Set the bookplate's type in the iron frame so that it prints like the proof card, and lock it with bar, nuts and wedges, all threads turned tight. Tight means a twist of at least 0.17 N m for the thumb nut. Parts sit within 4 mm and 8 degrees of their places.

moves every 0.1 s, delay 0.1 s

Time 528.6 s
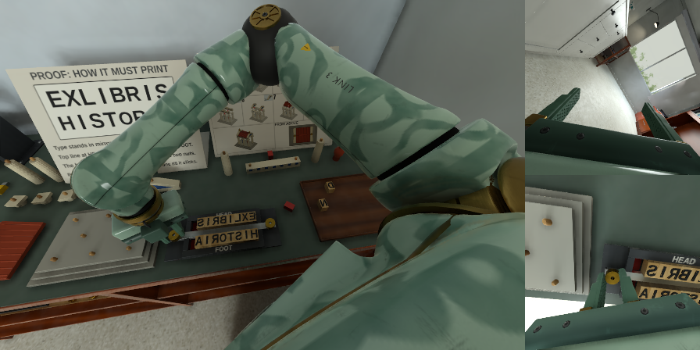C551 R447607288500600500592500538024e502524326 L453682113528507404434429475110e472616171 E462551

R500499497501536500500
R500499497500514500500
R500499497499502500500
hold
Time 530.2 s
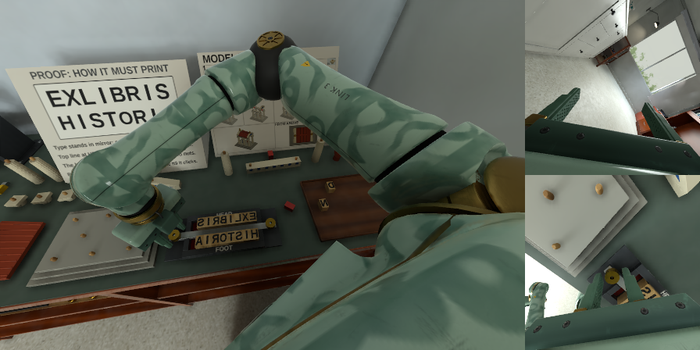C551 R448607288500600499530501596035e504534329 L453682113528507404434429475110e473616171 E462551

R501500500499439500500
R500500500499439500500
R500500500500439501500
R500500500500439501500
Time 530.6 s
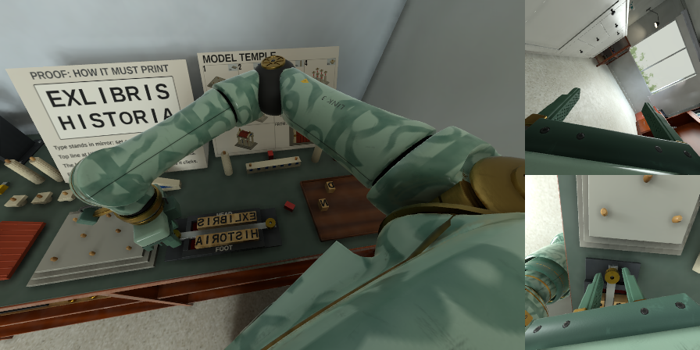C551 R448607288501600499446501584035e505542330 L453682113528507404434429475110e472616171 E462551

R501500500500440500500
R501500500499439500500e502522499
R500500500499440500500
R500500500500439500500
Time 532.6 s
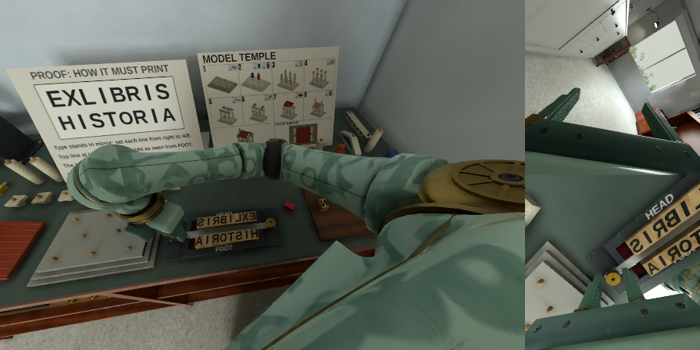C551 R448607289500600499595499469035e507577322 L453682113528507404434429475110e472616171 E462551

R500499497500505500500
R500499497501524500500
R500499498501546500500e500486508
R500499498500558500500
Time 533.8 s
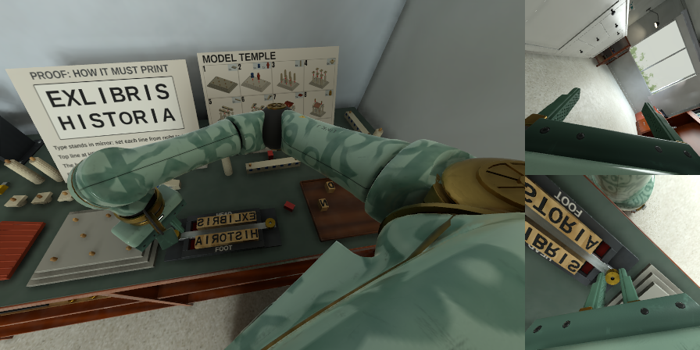C551 R448607288500600499443499418024e507560329 L453682113528507404434429475110e472616171 E462551

R500500499501562499500e498480503
R500500500501561499500
R500500500501561499500
R500500500500561499500
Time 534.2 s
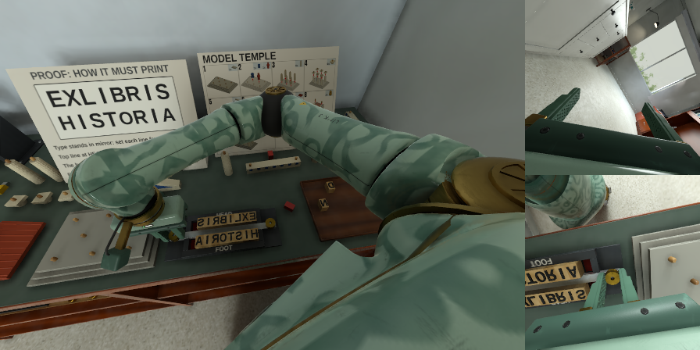C551 R448607288500600500400500491024e506552330 L453682113528507404434429475110e472616171 E462551

R500500500500561499500
R501500500500560499500e497482499
R501500500501560499500
R501500500500561499500
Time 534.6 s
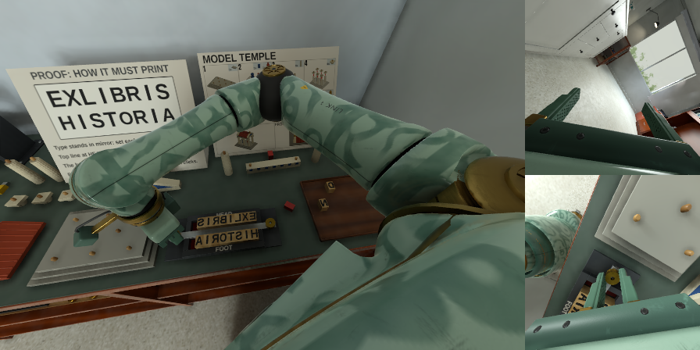C551 R448607288499600500429500570024e505544331 L453682113528507404434429475110e472616171 E462551

R501500500500561499500
R501500499500561499500
R501500499500561499500
R501500499501561499500e497481495
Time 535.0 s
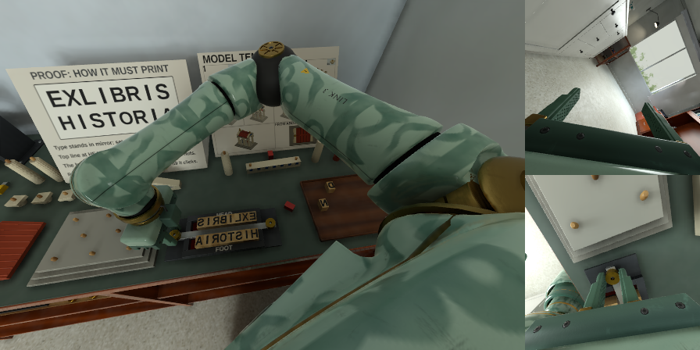C551 R447607288500600500508500600024e504535329 L453682113528507404434429475110e472616171 E462551

R501500499501561499500
R501500499501560499500
R501500499501560499500
R501500499501560499500
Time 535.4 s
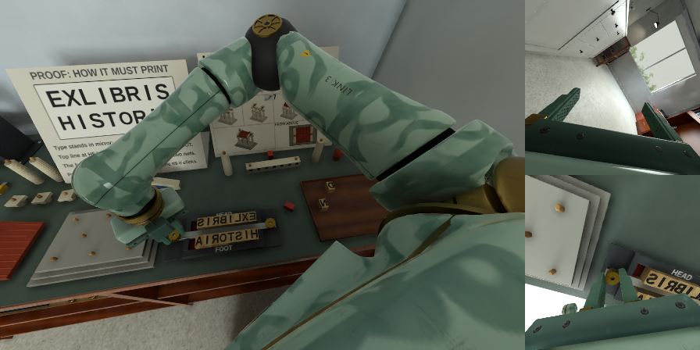C551 R447607288500600500582501557024e503527327 L453682113528507404434429475110e472616171 E462551

R501500499500556499500
R501500499500536499500
R501500499500514499500
hold
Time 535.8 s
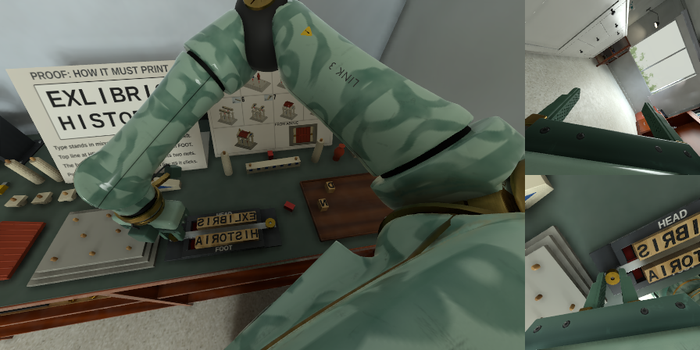C551 R448607288500600499599500487024e501519323 L453682113528507404434429475110e472616171 E462551

hold
R500500499500500500510
hold
hold
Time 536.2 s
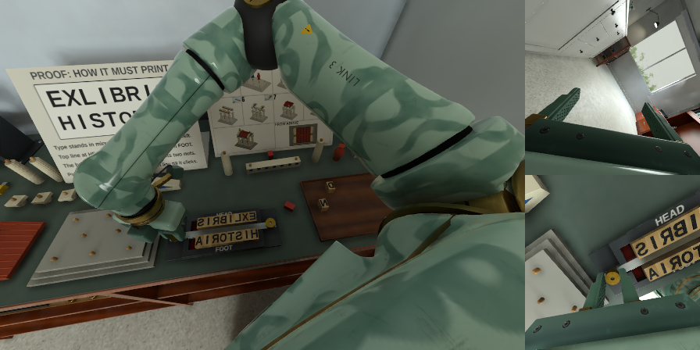C551 R448607288499600499599500485034e501519323 L453682113528507404434429475110e472616171 E462551

hold
R501499500500496499500
R501499499500478500500
R500499499500458500500
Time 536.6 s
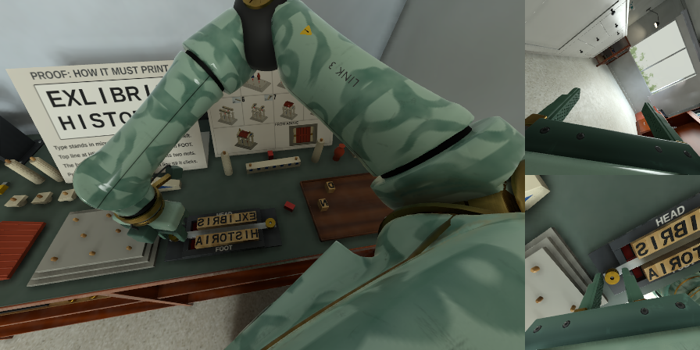C551 R448607288500600499600500490034e501519323 L453682113528507404434429475110e472616171 E462551

R500500500500447500500
R500500500499445500500
R500500500499444500500
R500500500500445500500
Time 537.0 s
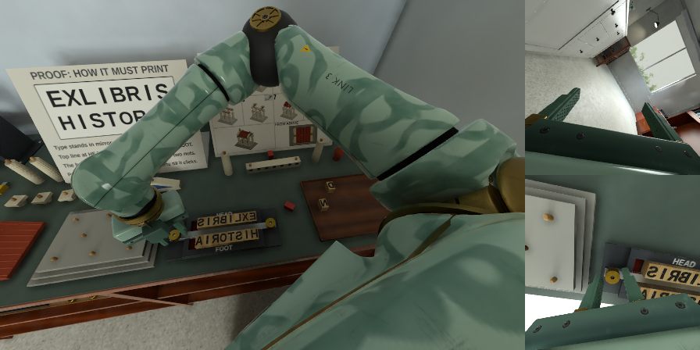C551 R448607288500600499580500560034e502526326 L453682113528507404434429475110e472616171 E462551

R500500500500445500500
R500499500499449500500
R500499500499467500500
R501500499500487500500
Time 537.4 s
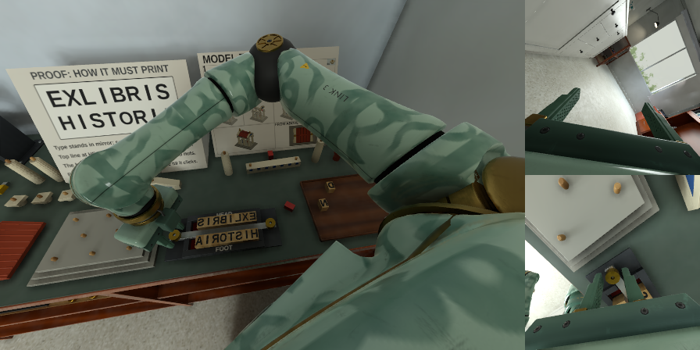C551 R448607288500600499518501598034e504534329 L453682113528507404434429475110e472616171 E462551

hold
hold
R500499500500500500466
R500499501500504500500
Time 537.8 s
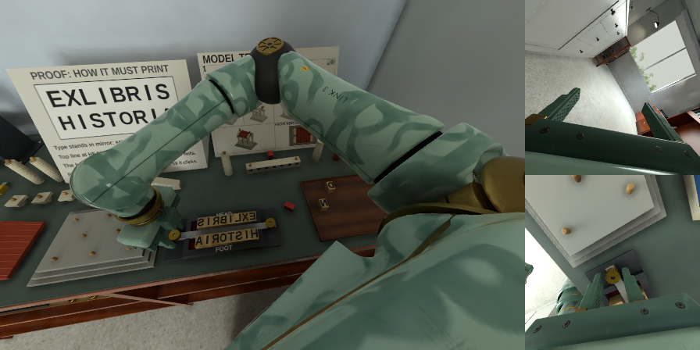C551 R448607288501600500513500599034e504535329 L453682113528507404434429475110e472616171 E462551

R501499501500522500500
R501499500500541500500e499489498
R501499500501551500500
R501499500501554500500
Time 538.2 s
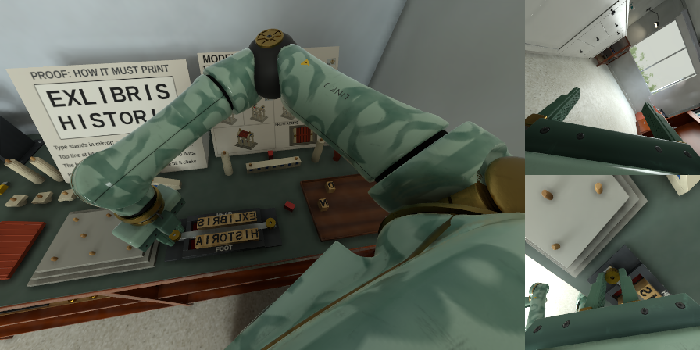C551 R448607288500600499549500587024e504532329 L453682113528507404434429475110e473615171 E462551

R500499500501554500500
R500499501501551500500
R501499501501533500500
R501499501500514500500
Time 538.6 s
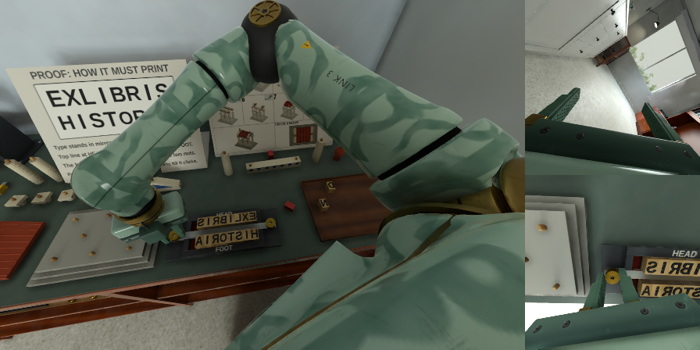C551 R448607288500600500594500534025e502524326 L453682113528507404434429475110e473615171 E462551

hold
hold
R501500500501501500510
hold
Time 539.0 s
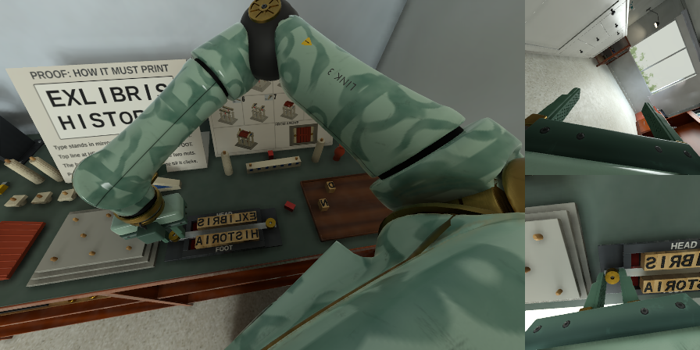C551 R448607288500600499596500529024e502523325 L453682113528507404434429475110e473616171 E462551

R500500499500500500500
hold
hold
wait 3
R500499500500500500466
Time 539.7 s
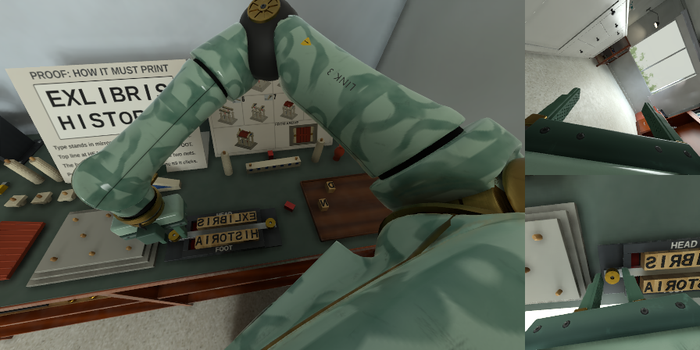C551 R448607288500600500596500528034e502523325 L453682113528507404434429475110e473615171 E462551

R500498500500503500500
R500498500500522500500
R500498500501538500500
R500498500501531500500
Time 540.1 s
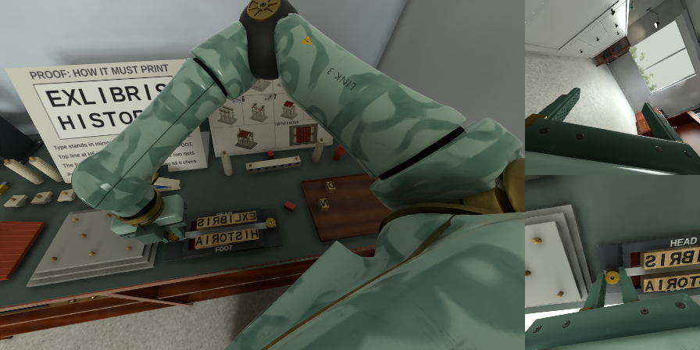C551 R448607288500600499599500517024e502522325 L453682113528507404434429475110e473615171 E462551

R500498500500514500500
L500500500
hold
R501499500500501500510
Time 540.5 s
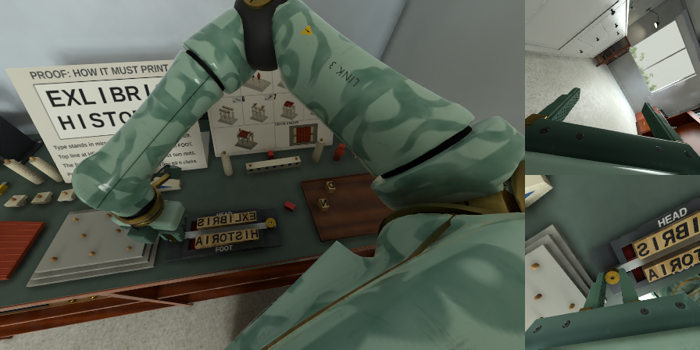C551 R448607288500600499600500490024e501519323 L453682113528507404434429475110e473615171 E462551

R500499500
R500500499
hold
hold
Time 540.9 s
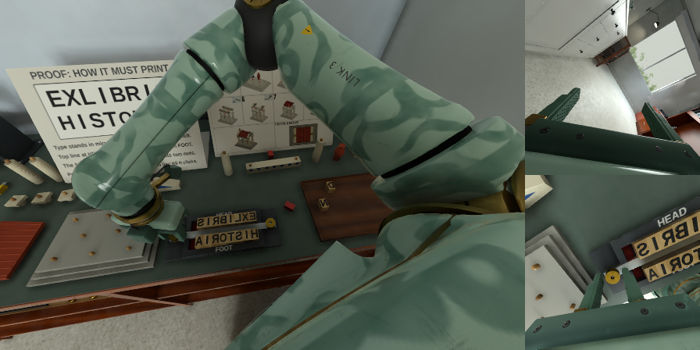C551 R447607288500600499599500489034e501519323 L453682113528507404434429475110e472616171 E462551

hold
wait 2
R500492500
R501484501500499500500
R504474505500494500500
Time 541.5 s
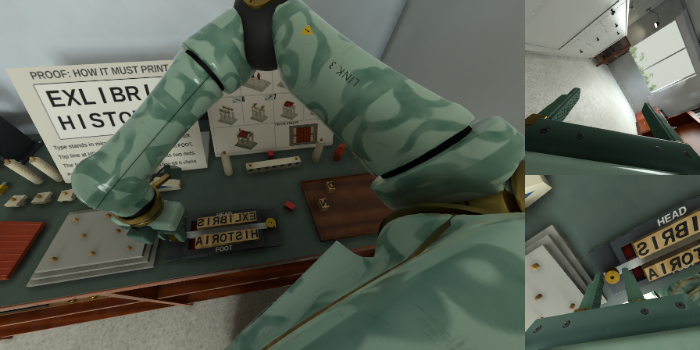C551 R448606288500600499599500489034e501518323 L453682113528507404434429475110e473616171 E462551

R510469512500489500500
R521471525500481500500
R532480538500474499500
R538490547500468499500
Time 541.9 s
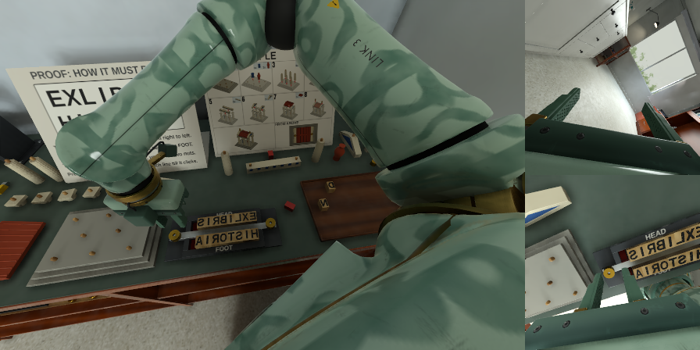C551 R452595293499600500600501505034e510513327 L453682113528507404434429475110e473616172 E462551

R541497550500464499500
R542500550500462500500
R543501550500460500500
R543501551500459499500
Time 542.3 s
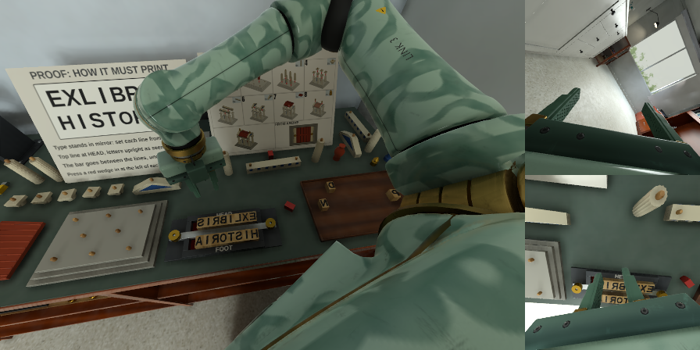C551 R468592313499600500586501552034e533518339 L453682113528507404434429475110e472616171 E462551

R542501551500459499500
R542501550500460499500
R543501551500461499500
R542501550500464499500
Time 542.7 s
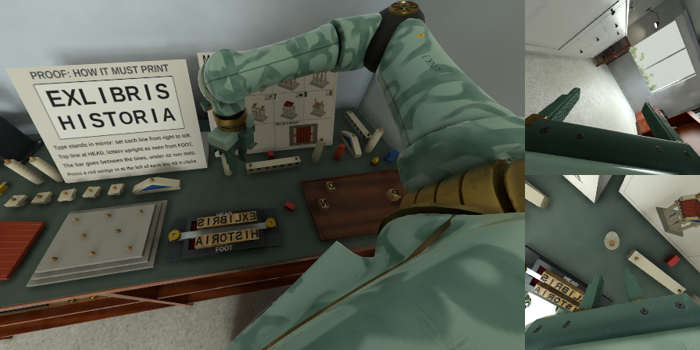C551 R485592334499600499543501590034e556528343 L453682113528507404434429475110e472616171 E462551

R539501547500468500500
R533504540500475500500
R526508531500482499500
R515512518501489499500
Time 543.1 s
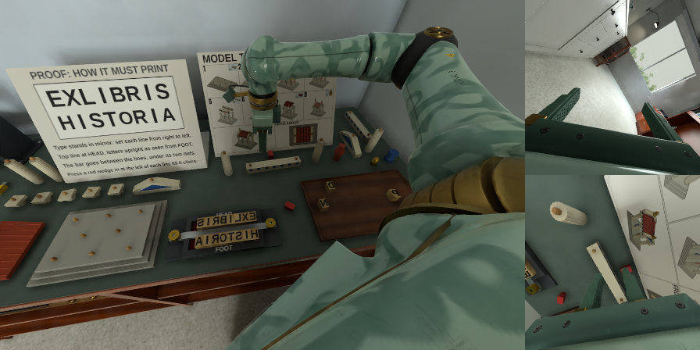C551 R501593353499600499499501600034e572535341 L453682113528507404434429475110e472616171 E462551

R507513508501495500500
R502509502501498500500
hold
R500500500
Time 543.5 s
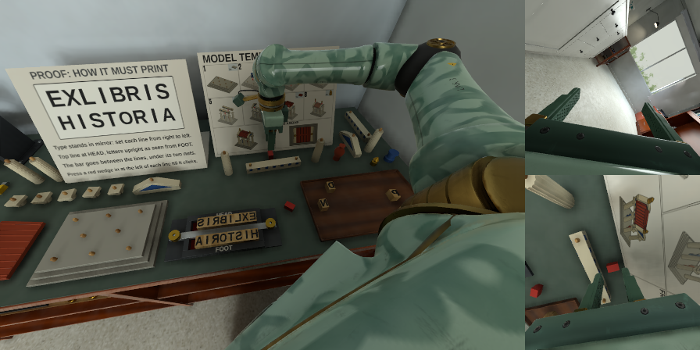C551 R505598358500600500488500599034e575538340 L453682113528507404434429475110e472616171 E462551

hold
R500501500500500500497
R500505500500499500500
R501511500500498500500
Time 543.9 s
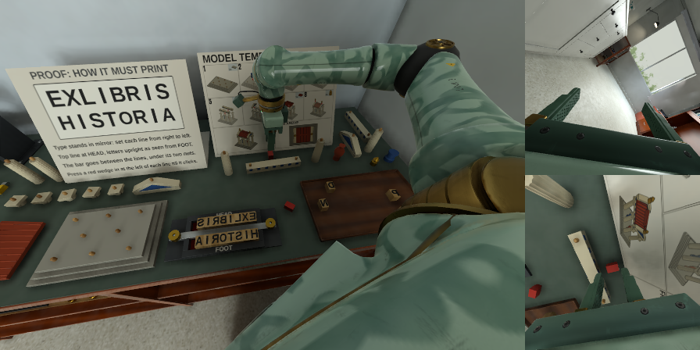C551 R505598358500600500487500599031e575538340 L453682113528507404434429475110e472616171 E462551

R501515500500498500500
R500516500
R500515499
R500513499
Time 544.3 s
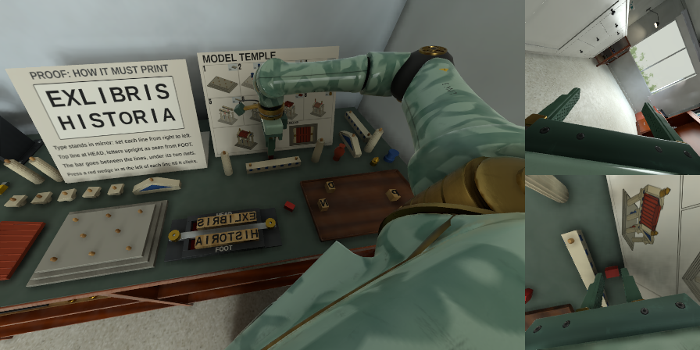C551 R505604358500600500485500599031e574540341 L453682113528507404434429475110e472616171 E462551

R500511499
R500508500
hold
hold
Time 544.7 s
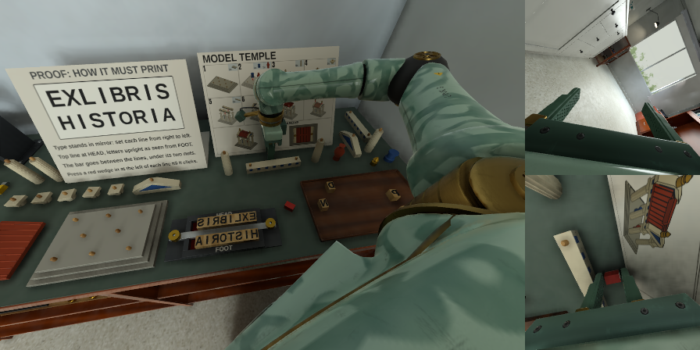C551 R505609358500600500485500599031e574542341 L453682113528507404434429475110e473616171 E462551

hold
R500500499500500500469
hold
hold
hold
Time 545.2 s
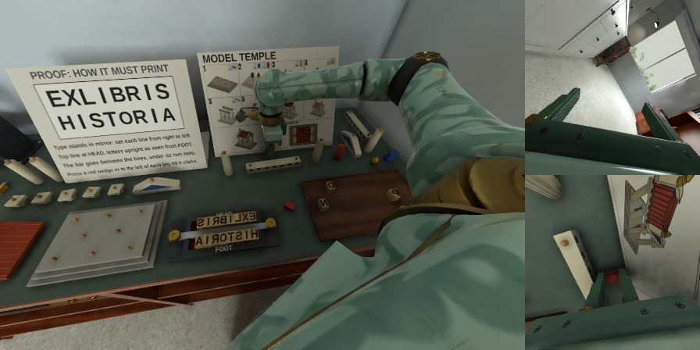C551 R505609358500600500485500599024e574542341 L453682113528507404434429475110e472616171 E462551

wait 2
R500491500
R500481500
R500471498
R498467492
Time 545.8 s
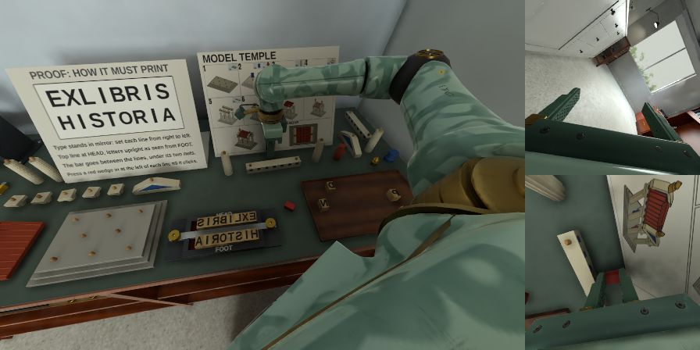C551 R505605358500600500485500599024e574541341 L453682113528507404434429475110e472616171 E462551

R493475473
R486488453
R479496440
R473498436
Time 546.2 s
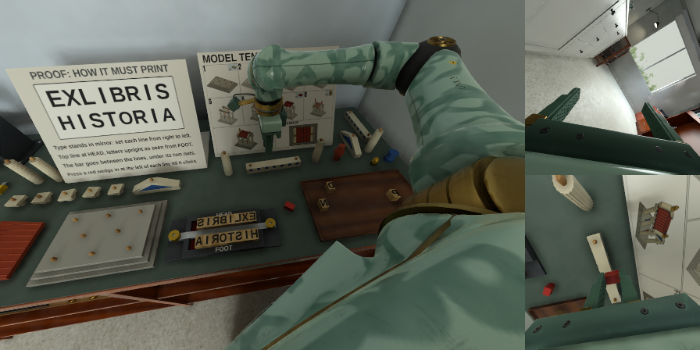C551 R502596348500600501485500599024e574537341 L453682113528507404434429475110e472616171 E462551

R467500436499501500500
R462500438
R456500442
R452500447
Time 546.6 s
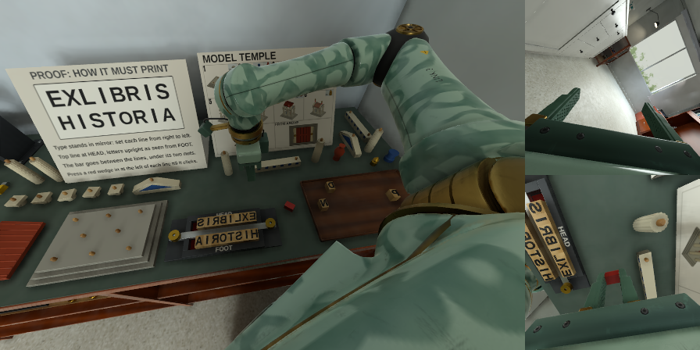C551 R489595322501600500486500599024e557533344 L453682113528507404434429475110e472616171 E462551

R447500452
R445500457
R449503465500501501500
R458506473
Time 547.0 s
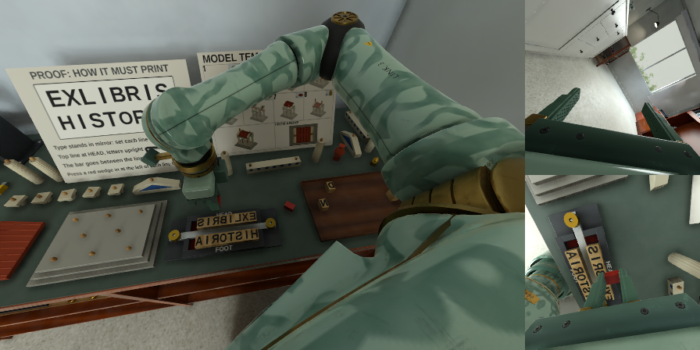C551 R469595302501600500486500599024e528529340 L453682113528507404434429475110e473616171 E462551

R474511484
R487513493
R495510498
hold
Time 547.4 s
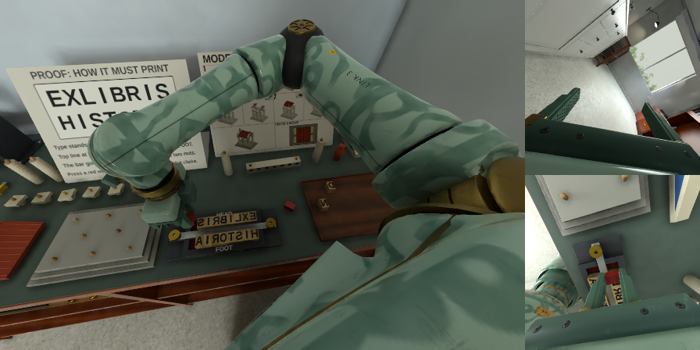C551 R457599295501600500487500599024e514531335 L453682113528507404434429475110e473616171 E462551

hold
hold
R502501501
R503503501500499500500
